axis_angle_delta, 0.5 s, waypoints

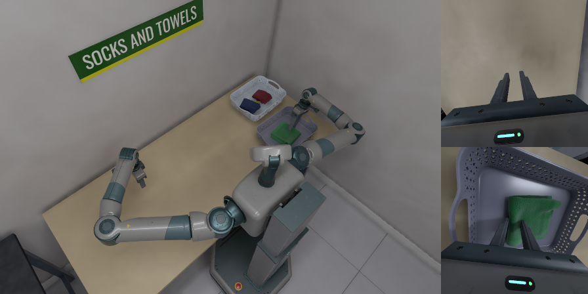R 327 -624 37, 0 31 -95, 0 95 31, 34. L 563 351 142, 0 0 -100, 100 -2 0, 28. Base. Camera -237 527 1487, 42 -39 -82, -66 -75 1

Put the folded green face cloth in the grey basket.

right position: -0.1 1.0 8.8; rotation: -1.00 0.00 -0.01 10.0; gripper: 5.4
left position: 0.0 0.0 0.0; rotation: -1.00 0.02 -0.02 0.1
base: 0.0 0.0 0.0
